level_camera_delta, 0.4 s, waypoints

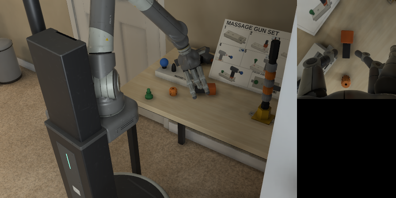R 184 921 1392, 37 93 -1, -3 0 -100, 52, tips 0 -39 176, 30 124 157, 0 36 178, -30 125 157. Base. Camera 992, -4 59 81, 100 6 0

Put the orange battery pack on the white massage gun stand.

R512532500500501500472t500515500i500500500m500485500r500499500 B500500500
